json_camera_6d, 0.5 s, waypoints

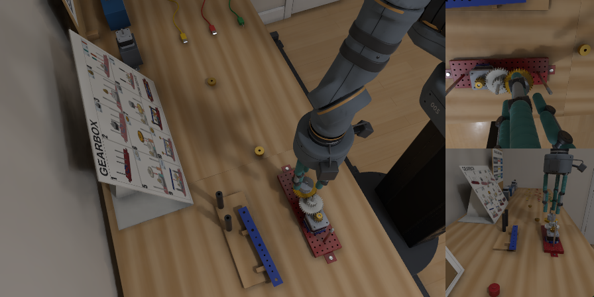R 189 67 815, 4 49 87, -87 -40 27, 41. Base. Camera 868, -5 -49 -87
{"arm": {"position": [0.189, 0.067, 0.815], "rotation": [-0.483, 0.773, -0.412, -0.874, -0.403, 0.270], "gripper": 0.041}, "base": [0.000, 0.000, 0.000]}

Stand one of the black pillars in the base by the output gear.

{"arm": {"position": [0.095, 0.069, 0.798], "rotation": [-0.561, 0.735, -0.381, -0.826, -0.472, 0.307], "gripper": 0.034}, "base": [0.000, 0.000, 0.000]}
